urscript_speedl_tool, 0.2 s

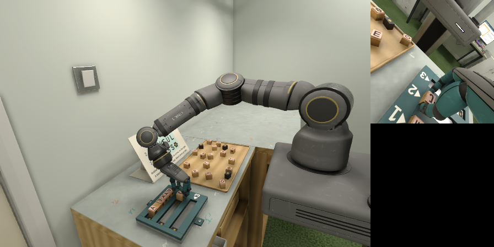R -44 415 528, -3 100 6, 85 6 -52, 11, tips 12 23 104, 12 55 105, 6 38 52. Base. Camera 452, -2 31 95, 100 7 0

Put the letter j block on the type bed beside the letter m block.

speedl(in_tool([0.000, 0.000, 0.000, 0.00, 0.00, 0.00]), a=5)
rq_move(214)
set_thumb([-0.001, -0.021, 0.005])
set_index([0.000, 0.021, 0.005])
set_middle([0.000, 0.000, 0.000])
set_base([0.000, 0.000, 0.00])
